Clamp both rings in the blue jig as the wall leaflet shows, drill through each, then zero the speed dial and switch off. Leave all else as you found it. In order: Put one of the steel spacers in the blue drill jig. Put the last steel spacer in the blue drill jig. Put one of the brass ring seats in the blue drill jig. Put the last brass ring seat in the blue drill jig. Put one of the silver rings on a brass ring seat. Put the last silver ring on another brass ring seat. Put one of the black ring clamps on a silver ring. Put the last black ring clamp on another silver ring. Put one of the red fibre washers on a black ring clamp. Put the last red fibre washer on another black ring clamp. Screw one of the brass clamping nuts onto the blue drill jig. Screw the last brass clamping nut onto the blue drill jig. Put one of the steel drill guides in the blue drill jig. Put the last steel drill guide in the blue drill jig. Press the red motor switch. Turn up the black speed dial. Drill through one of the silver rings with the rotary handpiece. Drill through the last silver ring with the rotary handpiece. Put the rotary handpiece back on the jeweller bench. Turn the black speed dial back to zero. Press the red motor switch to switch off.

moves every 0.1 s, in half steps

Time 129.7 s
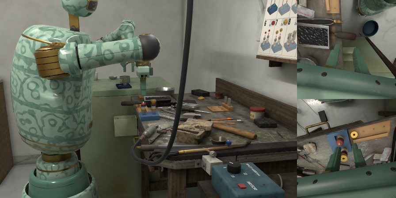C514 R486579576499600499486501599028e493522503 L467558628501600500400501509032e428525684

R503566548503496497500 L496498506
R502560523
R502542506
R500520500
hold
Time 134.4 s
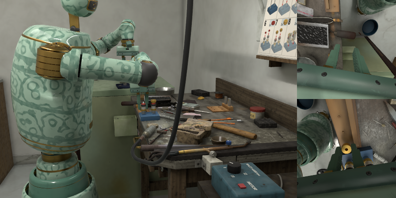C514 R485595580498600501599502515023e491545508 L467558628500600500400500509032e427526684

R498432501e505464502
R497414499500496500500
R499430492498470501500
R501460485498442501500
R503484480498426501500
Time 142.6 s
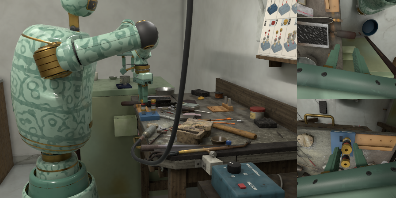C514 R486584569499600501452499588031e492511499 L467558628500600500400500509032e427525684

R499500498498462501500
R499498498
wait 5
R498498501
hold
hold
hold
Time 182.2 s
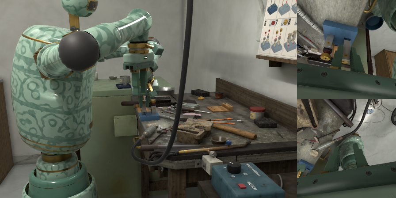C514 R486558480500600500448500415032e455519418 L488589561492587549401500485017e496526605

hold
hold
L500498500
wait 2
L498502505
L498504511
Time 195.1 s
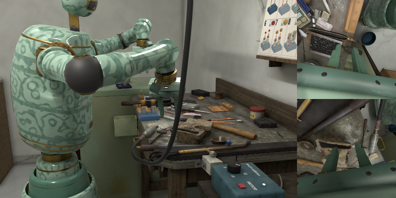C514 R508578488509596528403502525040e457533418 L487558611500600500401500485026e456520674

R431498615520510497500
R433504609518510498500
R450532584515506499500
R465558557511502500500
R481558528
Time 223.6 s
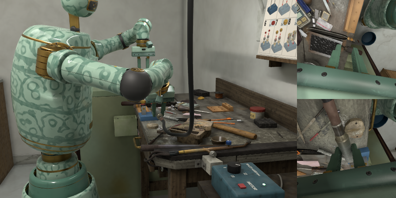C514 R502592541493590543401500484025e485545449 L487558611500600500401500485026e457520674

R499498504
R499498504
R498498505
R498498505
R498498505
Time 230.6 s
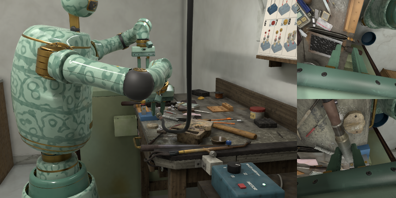C514 R501592544493590543401500484025e486545452 L487558611500600500401500485026e456520674

R502498476
R498498467500506500500
R494498453500512500500
R483500442498522501500
R475500437498532501500
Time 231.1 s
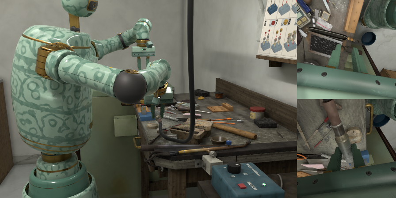C514 R500593533498590543400500494025e480545442 L487558611500600500401500485026e456520674

R472498436498536501500e450494437
R472498436498536501500e447492441
R472500436499536503500e444494446
R474504441499534503500e447496453
R483518459498522501500
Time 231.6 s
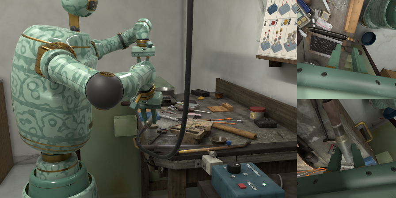C514 R493593516511591540404500528025e466544426 L487558611500600500401500485026e456520674

R490530478500510500500
R494534489
R497528497
R498518501
R498510501
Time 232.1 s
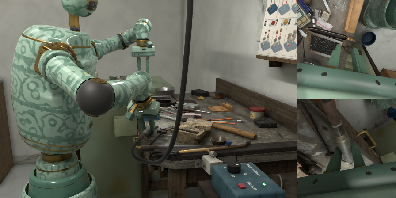C514 R492601513513591539405500533025e462548424 L487558611500600500401500485026e456520674

hold
hold
hold
R500498500
R500500500497500499510
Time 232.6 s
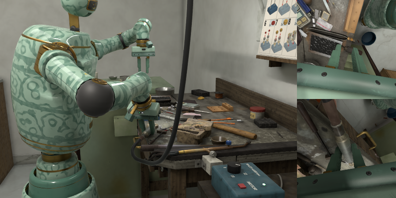C514 R492602513513591539405500533025e462548424 L487558611500600500401500485026e456520674

hold
R498498501500500500500
hold
R499494498
R499476498
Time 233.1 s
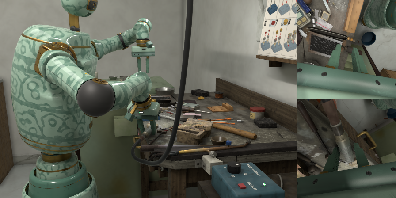C514 R492601513513591539405500533035e462548424 L487558611500600500401500485026e456520674

R500454500
R501434497
R513428483498500501513
R536452442492496503500
R557480405486490503500e473460478
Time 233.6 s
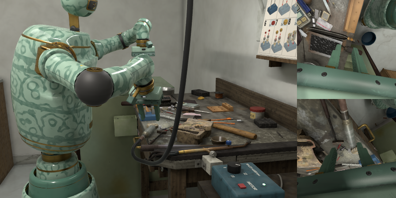C514 R496587507513592537405501531048e461540421 L487558611500600500401500485026e456520674

R568494388484488504500
R570500387484490504500
R569502385482490504500
R568502384482490502500
R568500384482488502500
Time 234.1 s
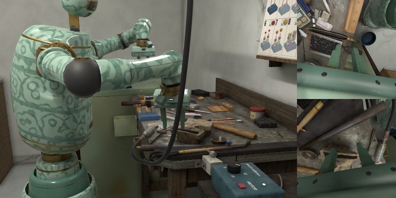C514 R515586477506597525402501521048e456534418 L487558611500600500401500485026e456520674

R570502383482488502500
R571502385482490502500
R569500385482490502500
R568500384482490502500
R569500385480490503500
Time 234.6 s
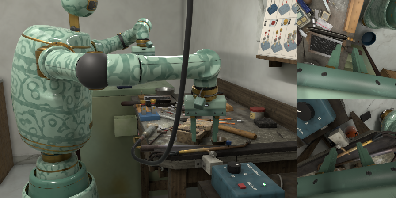C514 R535586446502599511400501510048e464531423 L487558611500600500401500485026e456520674

R564498394482490502500
R554498410484492502500
R537500438487494500500
R520502463491496499500
R510502481
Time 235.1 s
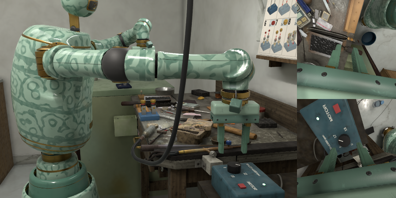C514 R548587426500600502400500503048e477529435 L487558611500600500401500485026e456520674

hold
R500500500
hold
R500502500
R500514500
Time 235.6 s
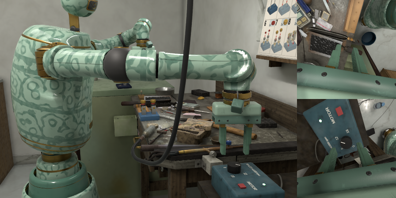C514 R549587425500600500400500503048e477529435 L487558611500600500401500485026e456520674

R500526500
R500534500
R498538501
R500532500
R500522500
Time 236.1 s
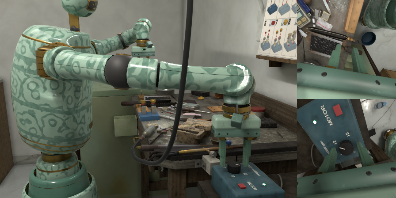C514 R549596425500600500400500503048e478534436 L487558611500600500401500485026e456520674

hold
R498502501500500500477
hold
hold
hold
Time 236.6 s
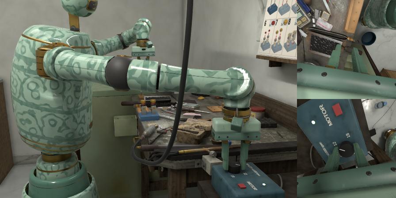C514 R549597425500600500400500503034e478535436 L487558611500600500401500485026e456520674

R498498501498494501500
R498498501498472501500
R498498501501448502500
R498498501501426502500
R500498500499408504500
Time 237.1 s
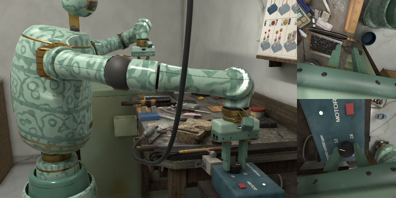C514 R549597425501600500406501466034e478534436 L487558611500600500401500485026e456520674

R500498500499404504500
R500498500499402504500
R500498500499402503500
R500498500497402503500
R500498500497402503500
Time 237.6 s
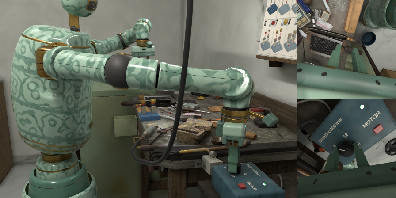C514 R549597425501600501471501404034e478533436 L487558610500600500401500485026e456520674

R501498502497404503500
R501498502497402503500
R501498502498402501500
R501498502498402501500
R501498502498408501500
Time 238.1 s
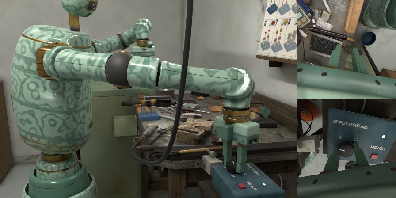C514 R549598425500600501560501420034e478533437 L487558610500600500401500485026e456520674

R501498502498426501500
R501498502499442503500
R501498502501462502500
R501498502500476500500
R499498503500480500500
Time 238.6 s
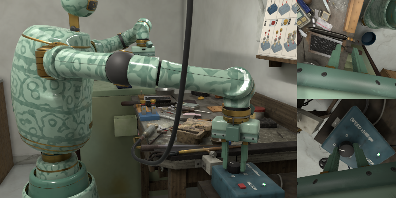C514 R549598425500600500591500458034e478532437 L487558611500600500401500485026e456520674

R499498503500484500500
R499498503500490500500
hold
hold
R499498503500498500514
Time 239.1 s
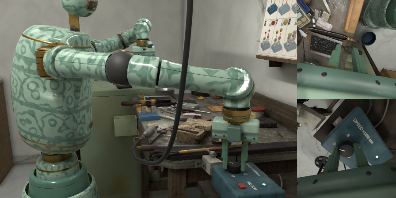C514 R549598425500600500593500464034e478532437 L487558610500600500401500485026e456520674

hold
hold
R500498500
R500494500
R500478500
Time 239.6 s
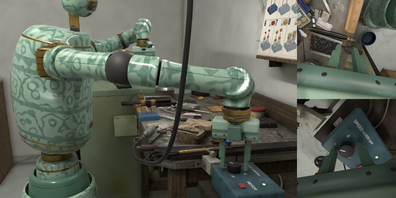C514 R549597425500600500594500465048e478532437 L487558611500600500401500485026e456520674

R499462496498496501460
R496456482492486501460
R496462465484472502467
R497476446473454501500
R497490433465440502500
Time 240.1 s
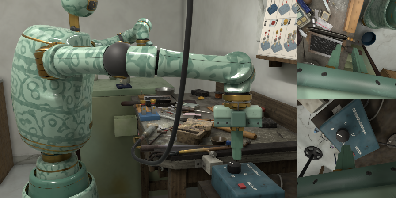C514 R549588418501599488599497486000e477526435 L487558611500600500401500485026e456520674

R496496429463436503500
R498502437465442504500
R499520458475460503500
R500536477487478500500
R498540490496490499500
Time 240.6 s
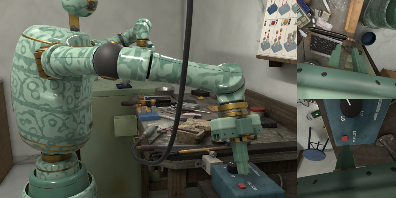C514 R548593404511593465595500531000e472527430 L487558611500600500401500485026e456520674

R497532499
R499520503
R501510502
R498508501
R497508499
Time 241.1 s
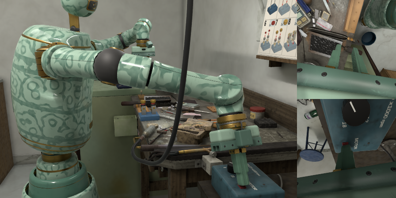C514 R548598404512593465595500532000e472530430 L487558611500600500401500485026e456520674

hold
R499498498
R499486498
R498466501
R495442504
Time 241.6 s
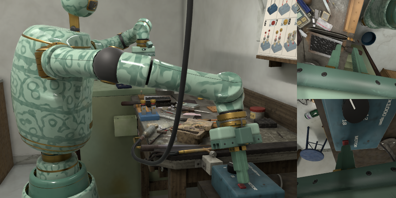C514 R548595404512593465595500532000e472528429 L487558610500600500401500485026e456520674

R489422510500500500540
R472412523500502500540
R458410537500502500540
R453412541500500500540
R455422540501502502540
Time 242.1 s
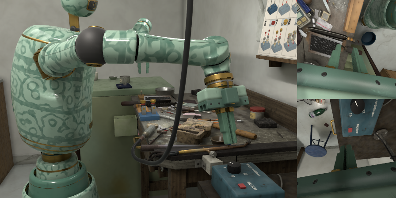C514 R540572411513593464595499532018e462516423 L487558611500600500401500485026e456520674

R466446529501502502532
R479468518
R490484508
hold
hold
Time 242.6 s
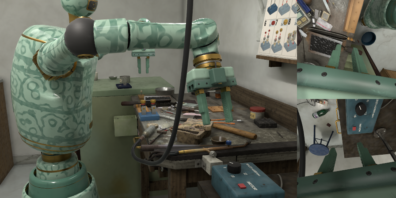C514 R535564416512593465595500532050e458512422 L487558611500600500401500485026e456520674

hold
hold
hold
hold
hold
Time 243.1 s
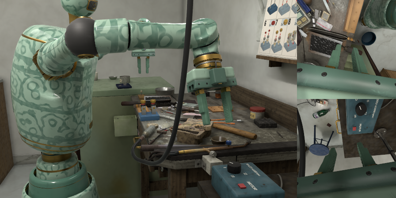C514 R535564416512593465595500531050e458512422 L487558611500600500401500485026e456520674

hold
hold
hold
hold
hold
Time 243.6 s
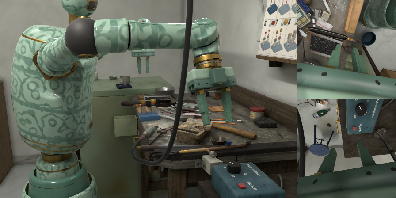C514 R535564416512593465595500531050e458512422 L487558611500600500401500485026e456520674

done
